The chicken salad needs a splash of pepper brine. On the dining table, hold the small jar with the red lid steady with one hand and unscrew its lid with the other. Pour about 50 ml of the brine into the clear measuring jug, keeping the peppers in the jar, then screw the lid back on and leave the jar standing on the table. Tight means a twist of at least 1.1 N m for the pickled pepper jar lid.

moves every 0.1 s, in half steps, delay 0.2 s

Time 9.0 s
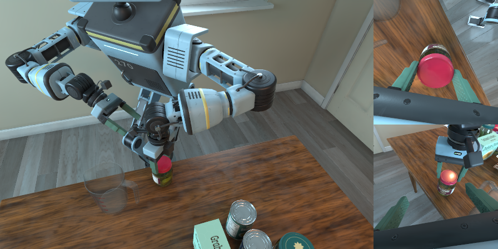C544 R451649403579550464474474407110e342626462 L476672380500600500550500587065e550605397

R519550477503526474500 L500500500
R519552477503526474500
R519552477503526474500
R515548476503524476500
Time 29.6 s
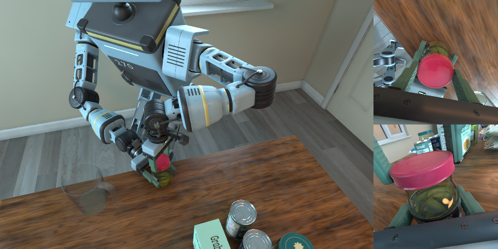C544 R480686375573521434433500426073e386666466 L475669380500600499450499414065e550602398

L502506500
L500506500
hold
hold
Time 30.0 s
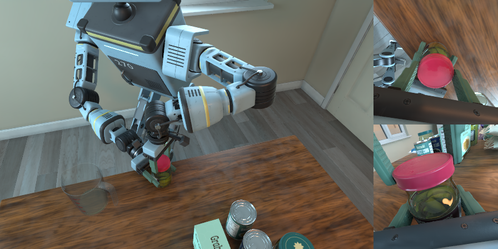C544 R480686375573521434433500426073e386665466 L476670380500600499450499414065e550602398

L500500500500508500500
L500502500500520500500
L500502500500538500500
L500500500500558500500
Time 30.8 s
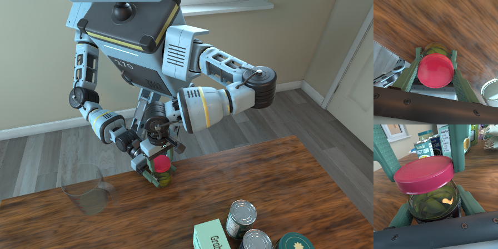C544 R480686375573521434433500426073e386666466 L476671380500600499418499442065e550602397

L500502500500578502500
L500500500500572502500
L500500500500562500500
L498500500500550500500
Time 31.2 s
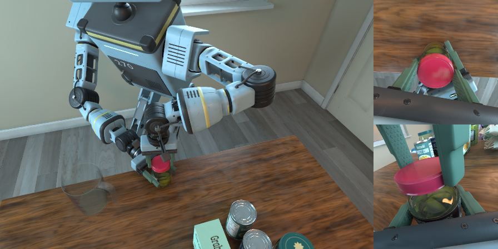C544 R480686375573521434433500426073e386666466 L476671380499600500400499498066e550601397

L498502500500540500500
L500502500500532500500
L500500500500526500500
L500500500500522500500
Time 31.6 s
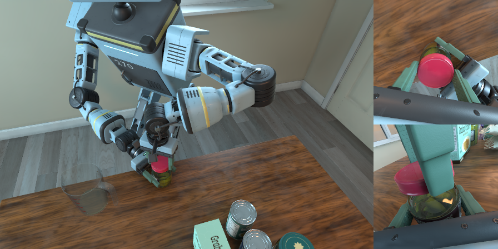C544 R480686375573521434433500426073e386666466 L475672380499600501407499537065e549600397

L500502500500518500500
L500502500500514500500
L500500502500514500500
L500500502500514500500
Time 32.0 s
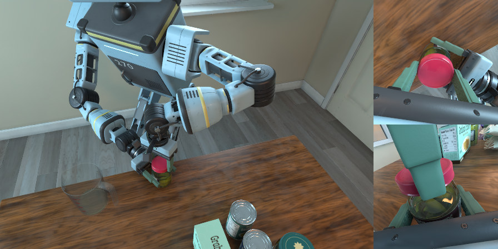C544 R480686375573521434433500426073e386666466 L475672380500600501415499553065e549600397

L500502500500512500500
L500500500500512500500
L500500500500512500500
L500500500500512500500
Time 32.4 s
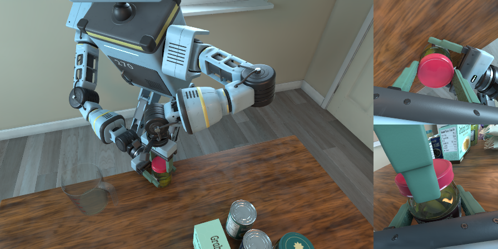C544 R480686375573521434433500426073e386666466 L475672380500600501421499562065e549600397

L500502500500514500500
L500502500500514500500
L500502500500516500500
L500500500500518500500
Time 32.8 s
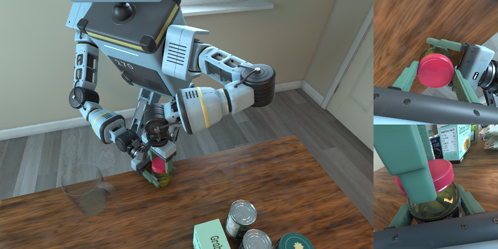C544 R480686375573521434433500426074e386666466 L475672380500600501428499569065e549600397

L500500500500518500500
L500500500500518500500
L500502500500518500500
L500502502500518500500
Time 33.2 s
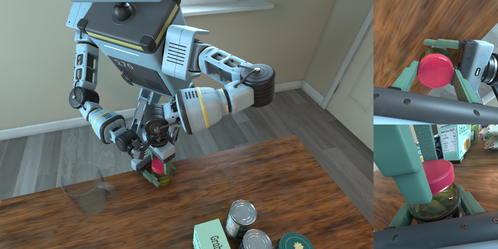C544 R480686375573521434433500426073e386666466 L475672380500600501438499578065e549600397

L500500502500518500500
L502500502500514500500
hold
hold
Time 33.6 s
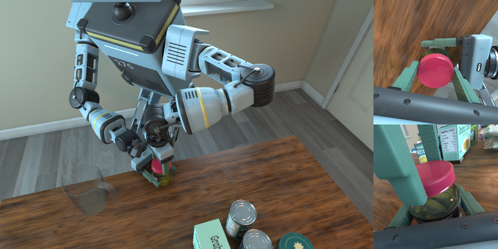C544 R480686375572520434433500426073e386666466 L475673380500600500449500586065e549600397

L500500500502480500500
L500500500500458498500
L500500500500434498500
L500500500500414500500
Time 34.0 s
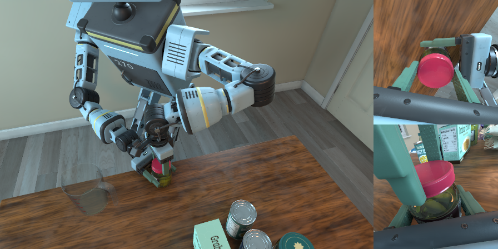C544 R480686375572521434433500426073e386666466 L475673380499600500446499584065e549600397

L500500496500396500500e506504502
L508500496498396496500
R496500500500508500490 L510502494496394494500
R498500498500510500490 L504500496500394496500
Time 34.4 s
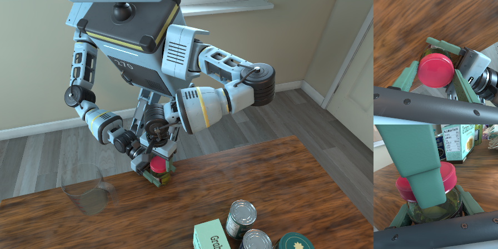C544 R480686375575520437436500423072e384661463 L474672380497600502411496546066e549600397

R500500494500510500460 L504500496500396496500e502502500
R500500496498510500460 L508500494500394494500
R498498496498512500490 L506500496500394496500
R496498496500510500490 L504500496500398498490e502506500
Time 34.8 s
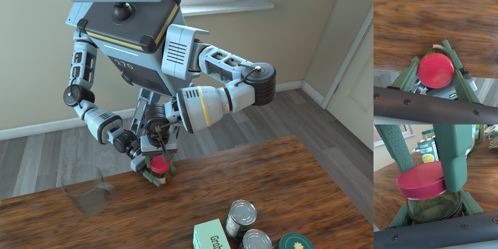C544 R480686376576521438436500423071e384661462 L475672380498600500402498478067e549599397

R500498494500510500490 L504500498502412498490
R504500492500512498490 L502502500500434498490
R504502494500512498460 L502502500500460498500
R502500496500510498490
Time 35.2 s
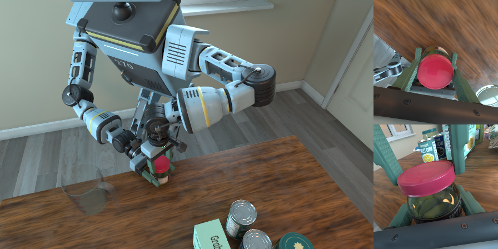C544 R479686376576521438437500423073e383660462 L475672380499600500435499424066e549600397

R500500498502508500490 L502502496498490500500
R500500498502508500490
hold
L502502498
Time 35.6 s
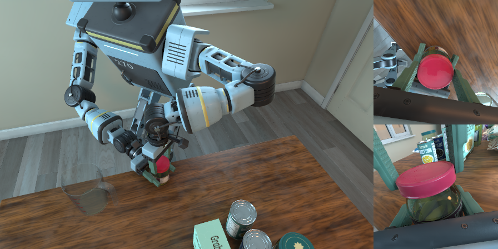C544 R480686376575520437436499423071e384661463 L475672380500600500446500416066e549600397

hold
hold
hold
hold
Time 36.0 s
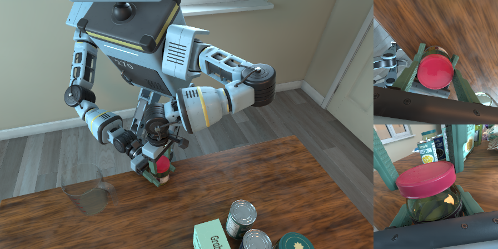C544 R480686376575520437436499423071e384661463 L475672380499600500446500416066e549600397

L500498500500500500500
hold
hold
hold
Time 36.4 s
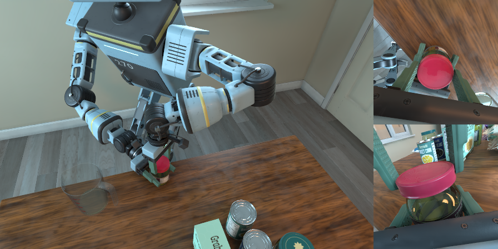C544 R480686375574520436435499424071e384662463 L475672380499600500445500416066e549600397

hold
L500500500500496500520
hold
hold
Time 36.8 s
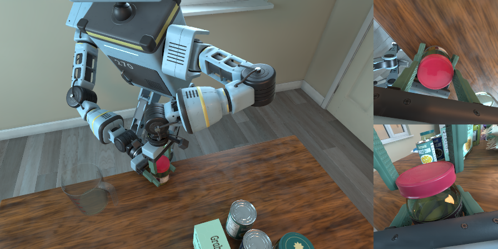C544 R480686376574520436434500424071e385663464 L475672380500600501445500417066e549600397

hold
R502500500500500500500
hold
hold
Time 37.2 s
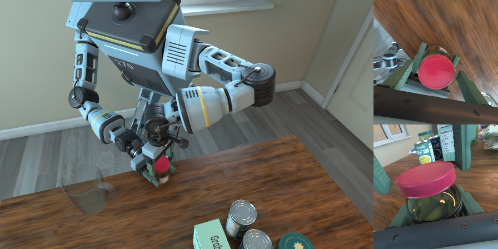C544 R480686375573520434433500426071e386665466 L475672380500600501446500416086e549600397

L498504498498494500500
L498508498498490500500
hold
L500502500
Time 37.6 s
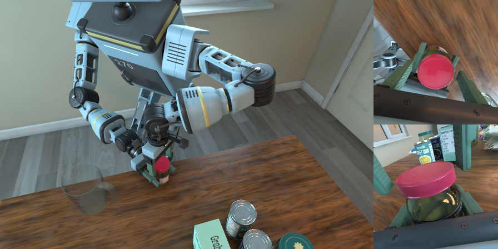C544 R480686375573520434433500426071e386665466 L475672380500600500448500415086e549600397

L500500500500500500460
L500500500500500500460
L500500500500500500460
L498500498500500500460
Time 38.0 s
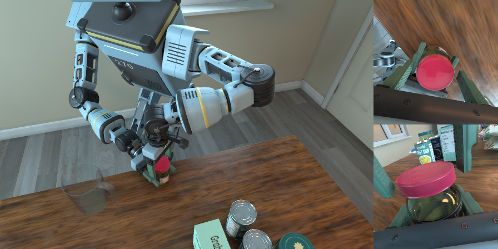C544 R480686375573520434433500426071e386665466 L475673380500600500450500413080e549600397

L498500498500500500490
L500500498498500500490
L500500500498500502490
hold
